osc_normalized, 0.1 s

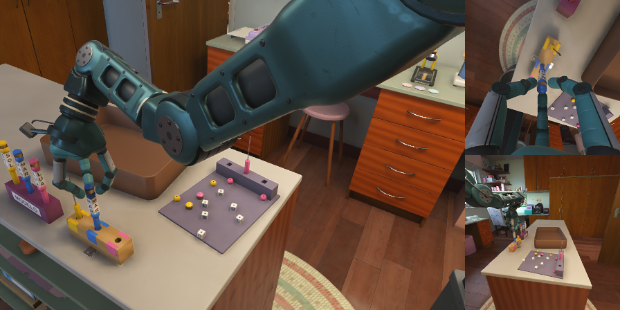R 550 -186 167, 0 -1 -100, -33 -94 1, 23, tips 0 -20 152, 17 10 152, -17 10 152. Base. Camera 158 244 614, 20 -80 -56, -96 -28 6

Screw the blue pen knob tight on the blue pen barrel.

[0.000, 0.001, 0.005, 0.012, -0.002, 0.065, 0.68, 0.000, -0.006, -0.001, 0.000, 0.000, 0.000, 0.000, 0.000, 0.000, 0.000, 0.000, 0.000]
